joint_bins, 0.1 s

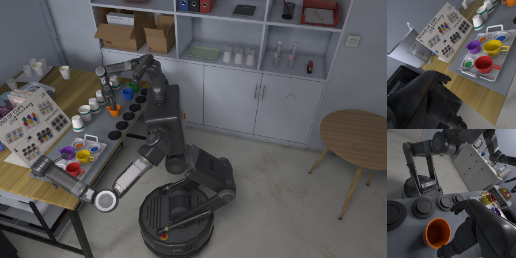R joints 86 75 -89 78 125 -93 -109, 388 -450 856, 0 0 -100, -34 94 0, 89, tips 15 -6 124, 24 99 125, 7 98 125, -10 40 66, -21 39 60. L joints 66 45 -40 85 79 -81 -22, 569 248 935, 0 0 -100, -65 76 0, 96, tips 15 12 123, 21 -106 124, 4 -106 125, -13 -107 122, -28 -104 102. Torso joints 238. Base. Camera -85 1235 2094, -3 -75 -66, -100 5 -1

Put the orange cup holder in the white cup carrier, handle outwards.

128 128 128 127 128 127 127 236 128 128 128 128 128 128 128 128 128 128 128 128 128 128 128 128 128 128 128 128 128 128 255 128 128 128 128 128 128 128 128 128 128 128 128 128 128 128 128 128 128 128
